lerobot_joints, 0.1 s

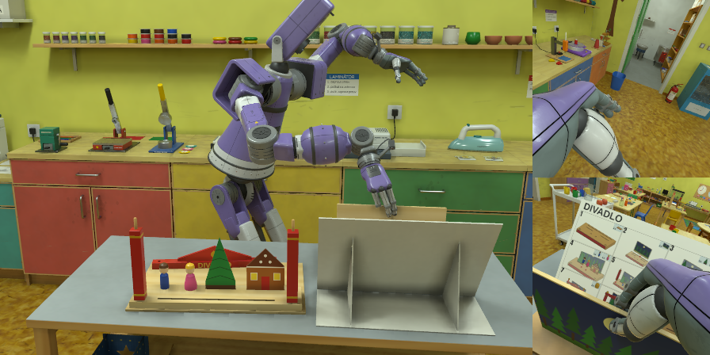R joints 75 45 -55 85 -156 81 -82, 635 -327 203, 30 12 -95, 50 -86 5, 3, tips 16 35 125, 23 54 125, 6 53 126, -10 43 56. L joints 15 121 28 135 67 -64 146, 477 245 513, 64 -40 -65, -53 -85 0, 96, tips 15 12 123, 21 -106 124, 4 -106 125, -13 -107 122. Torso joints 475. Base. Camera 1143 -1736 704, -53 81 -27, 84 55 0
{"right_j1.pos": 75.4, "right_j2.pos": 44.7, "right_j3.pos": -54.9, "right_j4.pos": 85.2, "right_j5.pos": -155.8, "right_j6.pos": 80.8, "right_j7.pos": -81.7, "right_grip.pos": 3, "right_thumb_x.pos": 15.5, "right_thumb_y.pos": 35.5, "right_thumb_z.pos": 124.5, "right_index_x.pos": 22.7, "right_index_y.pos": 54.4, "right_index_z.pos": 125.3, "right_middle_x.pos": 6.4, "right_middle_y.pos": 53.2, "right_middle_z.pos": 125.6, "right_ring_x.pos": -10.4, "right_ring_y.pos": 43.4, "right_ring_z.pos": 56.0, "left_j1.pos": 14.6, "left_j2.pos": 121.4, "left_j3.pos": 28.3, "left_j4.pos": 135.2, "left_j5.pos": 67.2, "left_j6.pos": -64.2, "left_j7.pos": 146.4, "left_grip.pos": 100, "left_thumb_x.pos": 15.0, "left_thumb_y.pos": 12.0, "left_thumb_z.pos": 123.1, "left_index_x.pos": 21.1, "left_index_y.pos": -105.6, "left_index_z.pos": 124.2, "left_middle_x.pos": 4.0, "left_middle_y.pos": -106.2, "left_middle_z.pos": 125.3, "left_ring_x.pos": -12.6, "left_ring_y.pos": -106.9, "left_ring_z.pos": 121.5, "t1.pos": 474.8, "forward.pos": 0.0, "left.pos": 0.0, "turn_left.pos": 0.0}

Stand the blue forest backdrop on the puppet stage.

{"right_j1.pos": 75.3, "right_j2.pos": 44.7, "right_j3.pos": -54.9, "right_j4.pos": 85.2, "right_j5.pos": -155.9, "right_j6.pos": 80.8, "right_j7.pos": -81.6, "right_grip.pos": 6, "right_thumb_x.pos": 15.5, "right_thumb_y.pos": 34.4, "right_thumb_z.pos": 124.5, "right_index_x.pos": 23.7, "right_index_y.pos": 57.4, "right_index_z.pos": 125.3, "right_middle_x.pos": 6.4, "right_middle_y.pos": 55.2, "right_middle_z.pos": 125.7, "right_ring_x.pos": -10.3, "right_ring_y.pos": 43.4, "right_ring_z.pos": 56.0, "left_j1.pos": 14.6, "left_j2.pos": 121.4, "left_j3.pos": 28.3, "left_j4.pos": 135.1, "left_j5.pos": 67.2, "left_j6.pos": -64.2, "left_j7.pos": 146.3, "left_grip.pos": 100, "left_thumb_x.pos": 15.0, "left_thumb_y.pos": 12.0, "left_thumb_z.pos": 123.1, "left_index_x.pos": 21.1, "left_index_y.pos": -105.6, "left_index_z.pos": 124.2, "left_middle_x.pos": 4.0, "left_middle_y.pos": -106.2, "left_middle_z.pos": 125.3, "left_ring_x.pos": -12.6, "left_ring_y.pos": -106.9, "left_ring_z.pos": 121.5, "t1.pos": 474.7, "forward.pos": 0.0, "left.pos": -0.1, "turn_left.pos": 0.0}
